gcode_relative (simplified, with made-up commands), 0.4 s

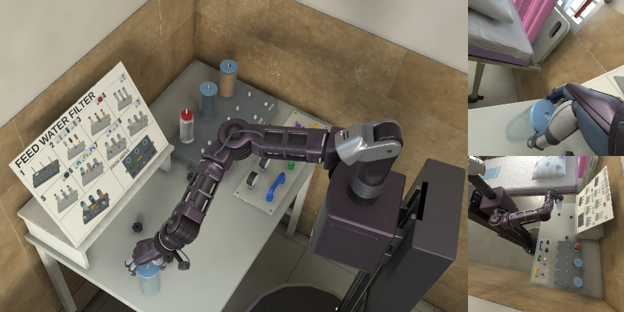R 500 181 111, 0 -1 -100, 88 48 0, 62, tips 12 1 105, 20 77 106, 6 75 105, -8 34 56, -18 33 50. Base. Camera 164 738 1475, 14 -58 -80, -94 -33 7

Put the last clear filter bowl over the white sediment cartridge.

G91 G1 X0.0 Y0.0 Z0.0 A0.0 B0.0 C0.0 S56.7
M100 (thumb) 0.0 -0.8 -0.1
M100 (index) -0.1 -7.6 -0.1
M100 (middle) -0.1 -0.8 0.2
